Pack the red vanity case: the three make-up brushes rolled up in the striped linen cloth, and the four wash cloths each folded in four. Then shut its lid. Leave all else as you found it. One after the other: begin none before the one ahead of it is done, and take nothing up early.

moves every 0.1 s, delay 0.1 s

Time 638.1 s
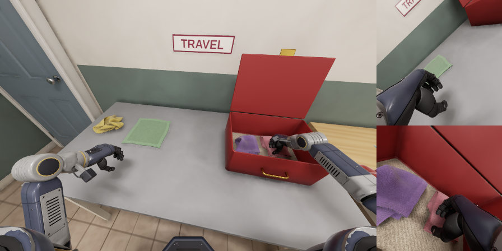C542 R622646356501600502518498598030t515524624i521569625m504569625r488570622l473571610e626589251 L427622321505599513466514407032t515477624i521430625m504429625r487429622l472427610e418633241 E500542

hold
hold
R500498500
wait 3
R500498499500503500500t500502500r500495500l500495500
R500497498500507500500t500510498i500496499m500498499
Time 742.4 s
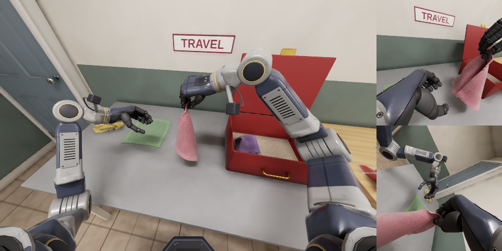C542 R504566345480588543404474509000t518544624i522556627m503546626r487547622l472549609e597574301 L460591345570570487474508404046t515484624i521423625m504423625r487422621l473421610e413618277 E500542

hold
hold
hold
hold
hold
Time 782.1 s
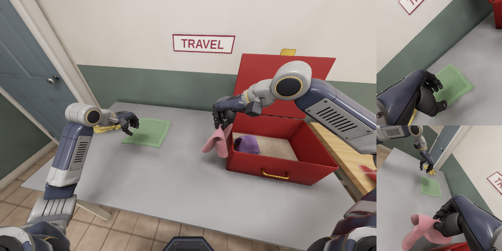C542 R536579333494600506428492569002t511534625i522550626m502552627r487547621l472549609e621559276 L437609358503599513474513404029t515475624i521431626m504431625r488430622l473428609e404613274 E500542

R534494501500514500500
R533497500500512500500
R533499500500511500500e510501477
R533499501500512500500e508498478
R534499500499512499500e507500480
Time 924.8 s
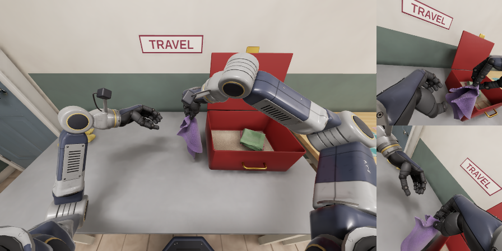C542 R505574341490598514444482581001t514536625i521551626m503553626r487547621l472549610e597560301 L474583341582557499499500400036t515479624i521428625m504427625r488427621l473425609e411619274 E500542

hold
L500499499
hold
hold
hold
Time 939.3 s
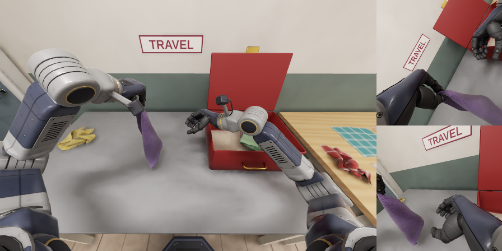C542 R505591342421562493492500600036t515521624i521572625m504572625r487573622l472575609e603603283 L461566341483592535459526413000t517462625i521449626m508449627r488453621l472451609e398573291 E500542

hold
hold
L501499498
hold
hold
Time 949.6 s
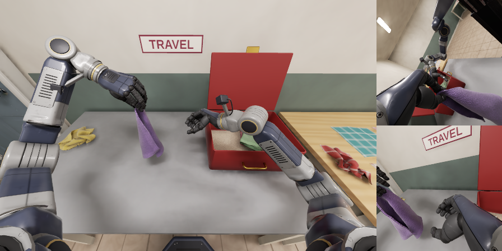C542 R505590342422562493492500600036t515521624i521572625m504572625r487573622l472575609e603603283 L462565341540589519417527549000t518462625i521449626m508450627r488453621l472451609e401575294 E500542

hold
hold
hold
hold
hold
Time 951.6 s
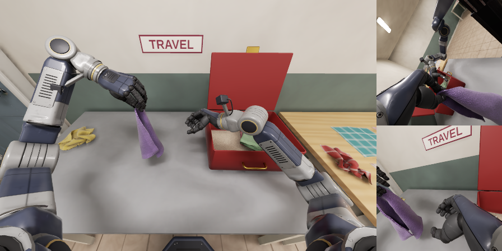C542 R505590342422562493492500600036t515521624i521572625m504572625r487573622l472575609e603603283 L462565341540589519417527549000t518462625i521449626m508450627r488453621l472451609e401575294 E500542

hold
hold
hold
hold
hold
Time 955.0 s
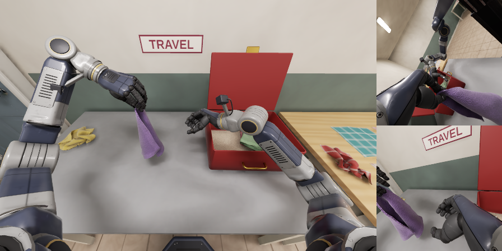C542 R505590342422562493492500600036t515521624i521572625m504572625r487573622l472575609e603603283 L462565341540589519417527549000t518462625i521449626m508450627r488453621l472451609e401575294 E500542

hold
hold
hold
hold
hold
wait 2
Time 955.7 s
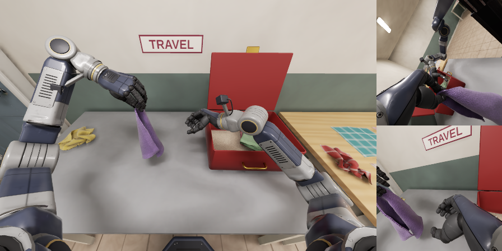C542 R505590342422562493492500600036t515521624i521572625m504572625r487573622l472575609e603603283 L462565341540589519417527549000t518462625i521449626m508450627r488453621l472451609e401575294 E500542

hold
hold
hold
hold
hold
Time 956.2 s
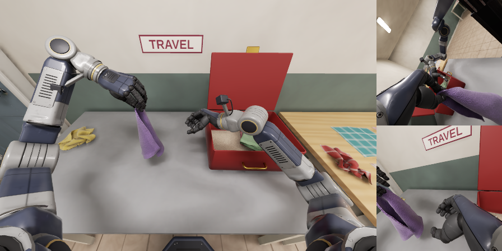C542 R505590342422562493492500600036t515521624i521572625m504572625r487573622l472575609e603603283 L462565341540589519417527549000t518462625i521449626m508450627r488453621l472451609e401575294 E500542

hold
hold
hold
hold
hold
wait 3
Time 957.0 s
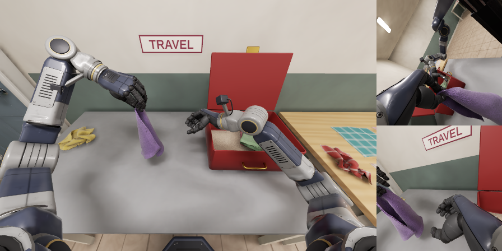C542 R505590342422562493492500600036t515521624i521572625m504572625r487573622l472575609e603603283 L462565341540589519417527549000t518462625i521449626m508450627r488453621l472451609e401575294 E500542

hold
hold
hold
hold
hold
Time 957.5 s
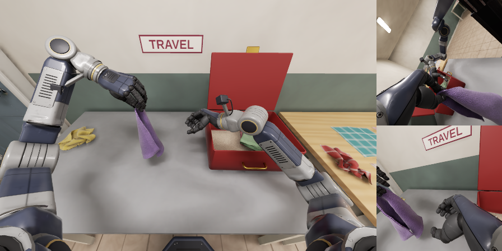C542 R505590342422562493492500600036t515521624i521572625m504572625r487573622l472575609e603603283 L462565341540589519417527549000t518462625i521449626m508450627r488453621l472451609e401575294 E500542

hold
hold
hold
hold
hold
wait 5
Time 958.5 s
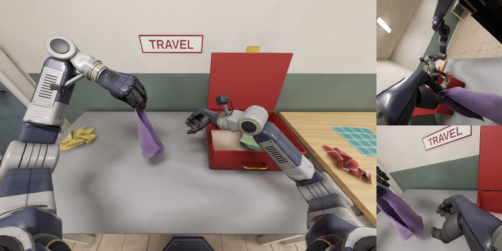C542 R505590342422562493492500600036t515521624i521572625m504572625r487573622l472575609e603603283 L462565341540589519417527549000t518462625i521449626m508450627r488453621l472451609e401575294 E500542

hold
hold
hold
hold
hold
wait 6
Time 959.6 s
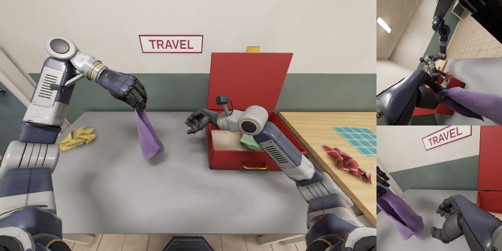C542 R505590342422562493492500600036t515521624i521572625m504572625r487573622l472575609e603603283 L462565341540589519417527549000t518462625i521449626m508450627r488453621l472451609e401575294 E500542

hold
hold
hold
hold
hold
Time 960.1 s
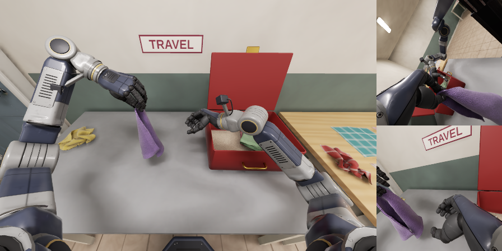C542 R505590342422562493492500600036t515521624i521572625m504572625r487573622l472575609e603603283 L462565341540589519417527549000t518462625i521449626m508450627r488453621l472451609e401575294 E500542

hold
R500500499
R497503496500501501500
R494506493500501502500
R491508490500501504500
R488509488500501505500
R487510488500501505500
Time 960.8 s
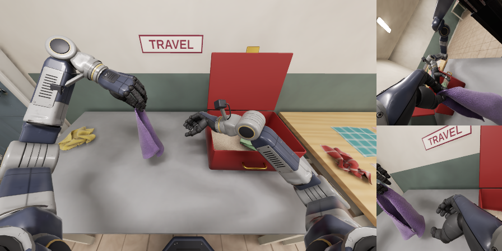C542 R502593339419558495493500600036t515521624i521572625m504572625r487573622l472575609e601609280 L462565341540590519417527549000t518462625i521449626m508450627r488453621l472451609e401575294 E500542

R486511488500501505500
R486511489500501505500
R486510490500501505500e491514491
R485510491500501505500
R485510492500501505500
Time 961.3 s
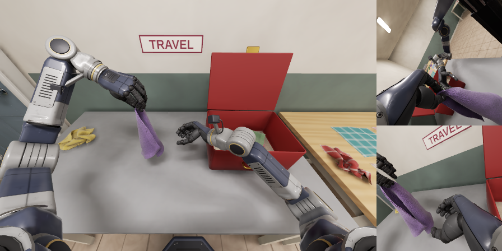C542 R494599334414550496495500600036t515521624i521572625m504572625r487573622l472575609e596618275 L462565341540590519417527549000t518462625i521449626m508450627r488453621l472451609e401575294 E500542

R485510493500501504500
R485510494500501504500
R485509495500501505500
R485509496500501505500
R485509497
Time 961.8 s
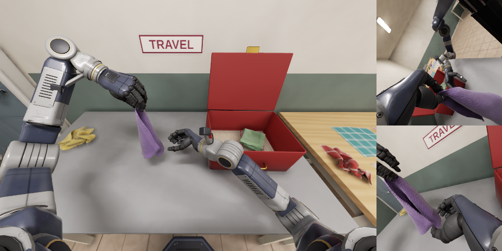C542 R485605331409542498497499600036t515521624i521572625m504572625r487573622l472575609e588626269 L462565341540589519417527549000t518462625i521449626m508450627r488453621l472451609e401575294 E500542

R484508498
R483508499e490502505
R483508499e490502506
R483507499e489502505
R483506498e488502505
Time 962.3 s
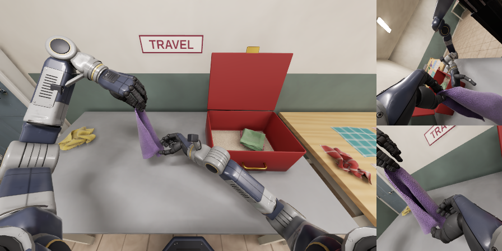C542 R475609331409541498497499600036t515521624i521572625m504572625r487573622l472575609e581628271 L462565341540589519417527549000t518462625i521449626m508450627r488453621l472451609e401575294 E500542

R487505498e491502504
R491503499e494501503
Re497500502
R500500499
hold
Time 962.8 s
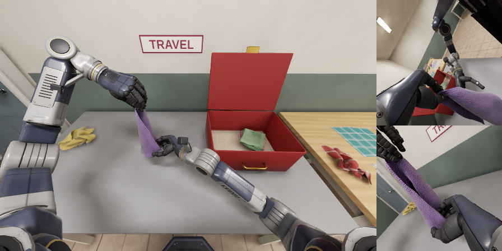C542 R470612331409541498498500600036t515521624i521572625m504572625r487573622l472575609e578629272 L462565341540589519417527549000t518462625i521449626m508450627r488453621l472451609e401575294 E500542

hold
hold
hold
hold
hold
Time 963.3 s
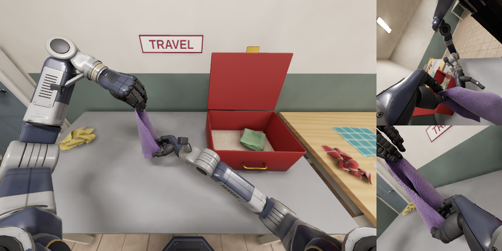C542 R470612331409541498498499600036t515521624i521572625m504572625r487573622l472575609e578629272 L462565341540589519417527549000t518462625i521449626m508450627r488453621l472451609e401575294 E500542

hold
R501499499
hold
hold
hold
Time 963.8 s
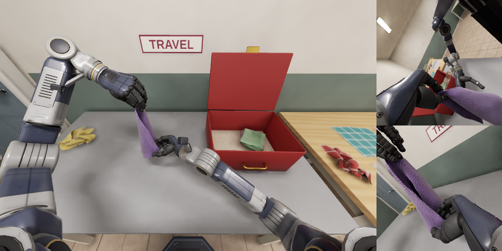C542 R470611331409541498498500600036t515521624i521572625m504572625r487573622l472575609e578629272 L462565341540589519417527549000t518462625i521449626m508450627r488453621l472451609e401575294 E500542

hold
hold
hold
hold
hold
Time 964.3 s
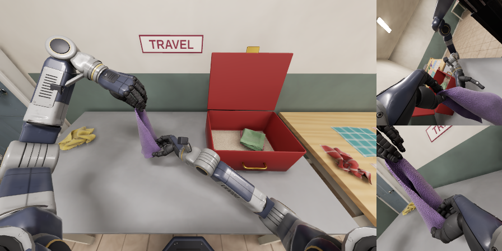C542 R470611331409541498498499600036t515521624i521572625m504572625r487573622l472575609e578629272 L462565341540589519417527549000t518462625i521449626m508450627r488453621l472451609e401575294 E500542

hold
R501500499500500501500t500505500i500496500m500495500r500495500l500495500
R500500499
R499500499499500500500i500496500m500495500r500494500l500495500
Rt500504500i500496500m500495500r500494500l500495500
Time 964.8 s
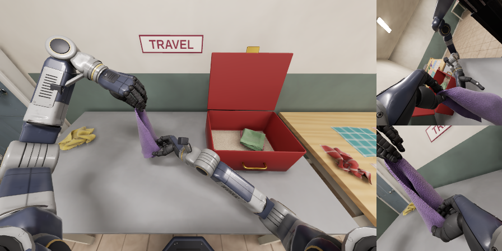C542 R469612331409541498498500600027t515526624i521568625m504568625r487568622l472570609e578629272 L462565341540589519417527549000t518462625i521449626m508450627r488453621l472451609e401575294 E500542

Rt500504500i500496500m500495500r500494500l500495500
Rt500504500i500496500m500495500r500494500l500495500
Rt500504500i500496500m500495500r500494500l500495500
Rt500504500i500496500m500495500r500494500l500495500
Rt500504500i500496500m500495500r500494500l500495500
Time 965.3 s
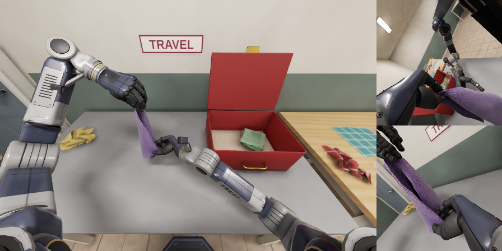C542 R469612331409541498498500600015t515531624i521563625m504560626r487558622l472562609e578629273 L462565341540589519417527549000t518462625i521449626m508450627r488453621l472451609e401575294 E500542

Rt500504500i500496500m500494500r500494500l500495500
Rt500504500i500496500m500494500r500494500l500495500
Rt500504500i500496500m500494500r500494500l500495500
Rt500504500i500495500m500494500r500494499l500495500
Rt500505500i500495500m500494500l501495500
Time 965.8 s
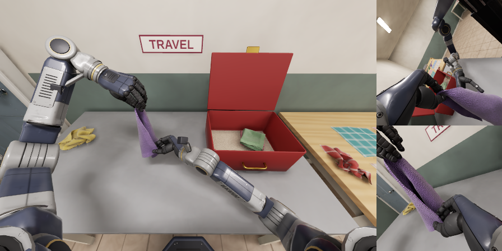C542 R469612331409541498498500600003t515536625i521557625m504552626r487549622l472555609e578629272 L462565341540589519417527549000t518462625i521449626m508450627r488453621l472451609e401575294 E500542

Rt500506500i500495500m500494499l501495500
Rt500507500i500494500r500499500l501495500
Rt500503499i500493499l500497500
Ri500492498
Rt501520493i499490496m501493496
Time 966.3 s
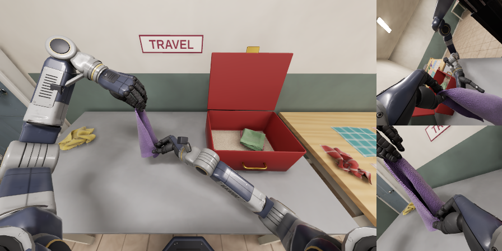C542 R469612331409541498498500600002t515535626i521553626m503550627r487547621l473549609e578629272 L462565341540589519417527549000t518462625i521449626m508450627r488453621l472451609e401575294 E500542

Rt503534487i498485494m501490495
Rt505543479i498480490m502487493
hold
Rt506542479
hold
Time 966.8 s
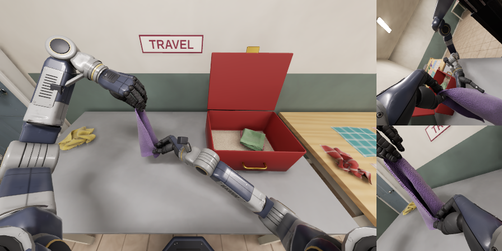C542 R469612331409541498498500600000t514536626i520552626m501551627r487547621l472549609e578629272 L462565341540589519417527549000t518462625i521449626m508450627r488453621l472451609e401575294 E500542

hold
hold
hold
hold
R502499499501500499500 L501499499500497500500
R504498501501500497500 L501499499500493501500
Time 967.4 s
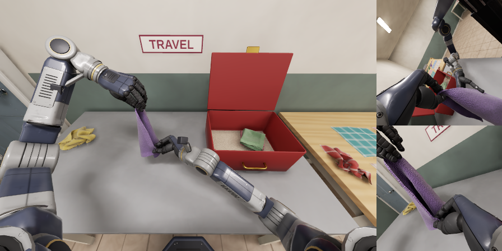C542 R470612331409541498498500600000t514537626i520553626m501551627r487547621l472549609e578629272 L462565341540589520416527548000t518462625i521449626m508450627r488453621l472451609e401576294 E500542

R505497502501499495500 L500500498500489501500
R506497502502499494500 L499500499500487500500
R506497503502499494500 L499500500499487500500
R507497504502499494500 L500500499499486500500
R507496504502499494500 L500501500500486500500
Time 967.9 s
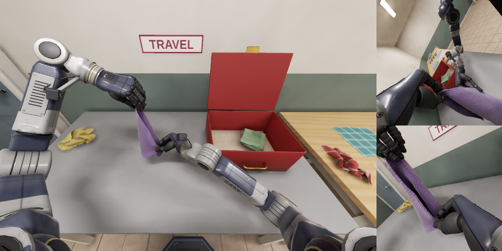C542 R473611333414551498496497600000t514537626i520553626m501551627r487547621l472549609e581624278 L461566341533590528407526526000t518462625i521449626m508449627r488453621l472451609e397578289 E500542

R507496504502500494500e507487514 L499501500500486500500
R507496504502500493500e506486514 L499501500499486500500
R507496504502499493500 L499502500499487501500
R507496503502499494500 L499502500499487500500
R508496504502499494500 L499501501498486499500e493499491
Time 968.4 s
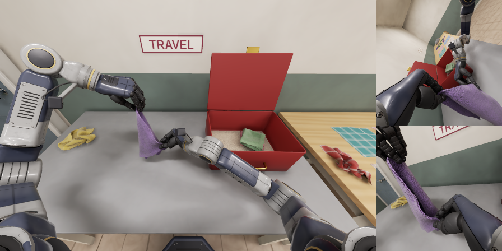C542 R477610336421561499494494600000t514537626i520553626m501551627r487547621l472549609e583618285 L460567342525591534403526501000t518462625i521449626m508449627r488453621l472451609e393581283 E500542

R508495504502499493500 L498502501498486499500
R507495504503499493500 L498503501498487500500
R507495503503499493500 L498503502497487499500
R508495504503499493500 L498503502497486499500
R508494504503499493500 L498504502498486499500
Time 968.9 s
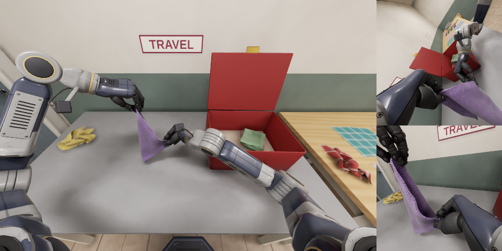C542 R481607338430571501491490599000t514537626i520553626m501551627r487547621l472549609e586611290 L458569344517592535407527474000t517462625i521449626m508449627r488453621l472451609e389581279 E500542

R508494504502500493500 L498504502498487499500
R507494504502500493500 L497504502497487499500e495496493
R507494504503499494500 L497505502497487499500
R507494505503499494500 L496505503498486499500
R507494506503499493500 L496505503497486499500
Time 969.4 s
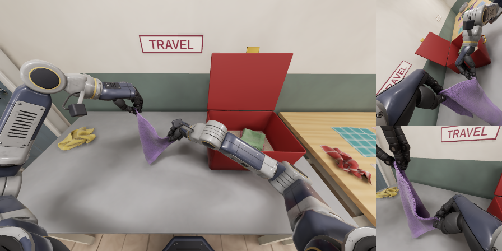C542 R485605342440580504489487598000t514537626i520553626m501551627r487547621l472549609e587605295 L455572346510594533418527449000t517462625i522449626m508449627r488453621l472451609e387580275 E500542

R507493506503499492500e500480512 L496505504497487499500
R506492506503500491500 L495506504498487498500
R506491506504500490500 L495506504498487497500
R506490507505500490500 L494507504498487497500
R505489508505500490500 L493508505497487497500e497498495
